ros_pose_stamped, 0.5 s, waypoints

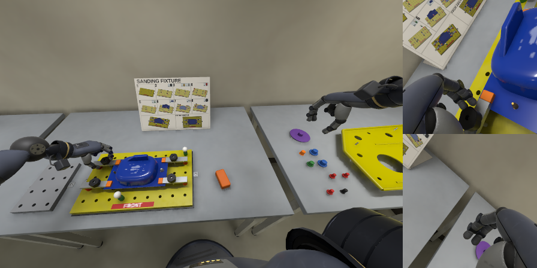R 362 -468 303, 0 0 -100, 100 -9 0, 44, tips 15 17 124, 24 77 125, 6 76 125, -10 40 66, -21 39 60. L 545 315 89, 0 0 -100, -70 71 0, 42, tips 15 -19 124, 24 -75 125, 5 -78 126, -10 -40 66, -21 -39 59. Base. Head -14 46. Camera 130 -18 600, 67 -16 -72, -24 -97 0
right_pose: {position: {x: 0.3623, y: -0.4683, z: 0.3027}, orientation: {x: -0.738, y: -0.675, z: 0.000, w: 0.000}}
right_gripper: {position: 0.0441}
right_thumb: {thumb_x: 0.0148, thumb_y: 0.0173, thumb_z: 0.1244}
right_index: {index_x: 0.0239, index_y: 0.0766, index_z: 0.1252}
right_middle: {middle_x: 0.0058, middle_y: 0.0761, middle_z: 0.1255}
right_ring: {ring_x: -0.0098, ring_y: 0.0404, ring_z: 0.0660}
right_little: {little_x: -0.0210, little_y: 0.0387, little_z: 0.0599}
left_pose: {position: {x: 0.5454, y: 0.3149, z: 0.0894}, orientation: {x: -0.381, y: 0.924, z: -0.001, w: 0.001}}
left_gripper: {position: 0.0425}
left_thumb: {thumb_x: 0.0153, thumb_y: -0.0194, thumb_z: 0.1244}
left_index: {index_x: 0.0237, index_y: -0.0754, index_z: 0.1255}
left_middle: {middle_x: 0.0054, middle_y: -0.0784, middle_z: 0.1261}
left_ring: {ring_x: -0.0099, ring_y: -0.0402, ring_z: 0.0661}
left_little: {little_x: -0.0210, little_y: -0.0390, little_z: 0.0594}
base: {forward: 0.0000, left: 0.0000, turn_left: 0.000}
head: {pan: -0.239, tilt: 0.804}

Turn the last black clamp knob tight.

right_pose: {position: {x: 0.3611, y: -0.4687, z: 0.3028}, orientation: {x: -0.738, y: -0.675, z: 0.000, w: 0.000}}
right_gripper: {position: 0.0438}
right_thumb: {thumb_x: 0.0145, thumb_y: 0.0167, thumb_z: 0.1244}
right_index: {index_x: 0.0239, index_y: 0.0770, index_z: 0.1252}
right_middle: {middle_x: 0.0058, middle_y: 0.0768, middle_z: 0.1254}
right_ring: {ring_x: -0.0099, ring_y: 0.0398, ring_z: 0.0653}
right_little: {little_x: -0.0207, little_y: 0.0386, little_z: 0.0599}
left_pose: {position: {x: 0.5126, y: 0.3202, z: 0.0886}, orientation: {x: -0.380, y: 0.925, z: 0.000, w: -0.001}}
left_gripper: {position: 0.0381}
left_thumb: {thumb_x: 0.0153, thumb_y: -0.0199, thumb_z: 0.1244}
left_index: {index_x: 0.0237, index_y: -0.0748, index_z: 0.1254}
left_middle: {middle_x: 0.0069, middle_y: -0.0717, middle_z: 0.1247}
left_ring: {ring_x: -0.0099, ring_y: -0.0401, ring_z: 0.0658}
left_little: {little_x: -0.0207, little_y: -0.0390, little_z: 0.0595}
base: {forward: 0.0001, left: 0.0000, turn_left: 0.001}
head: {pan: -0.237, tilt: 0.805}
